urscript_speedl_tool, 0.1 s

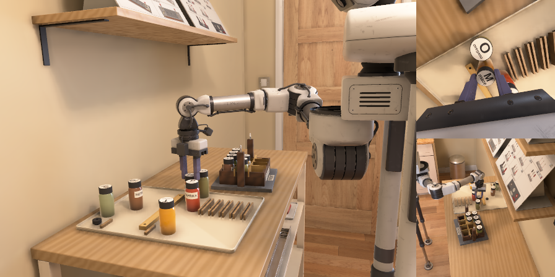R -68 330 1083, 0 100 0, 83 0 -55, 38. Base. Camera 422, -1 19 98, 100 4 0

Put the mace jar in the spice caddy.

speedl(in_tool([0.000, 0.001, -0.130, 0.00, 0.00, 0.00]), a=5)
rq_move(191)
set_base([0.000, 0.000, 0.00])
